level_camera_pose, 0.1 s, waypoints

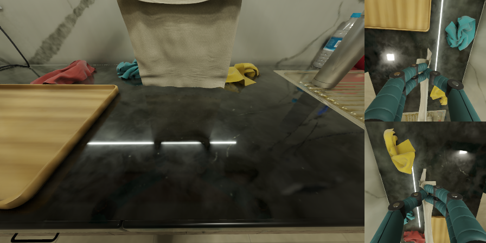R 109 -49 348, 1 100 8, 0 8 -100, 0, tips 0 -4 145, 12 6 147, -12 5 146. L -111 -47 346, 1 100 8, 1 -8 100, 0, tips 0 5 145, 12 -4 147, -12 -4 147. Base. Head 0 42. Camera 1051, 0 67 74, 100 0 0
R527488337501600508500508400000t500500500i500500500m500500500 L472488337501600508501492600000t500500500i500500500m500500500 B500500500 E500500

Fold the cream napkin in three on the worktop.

R527487338500600509500509400000t500522487i500483492m500484492 L472488337501600509501491600000t500480488i500517490m500517491 E502498
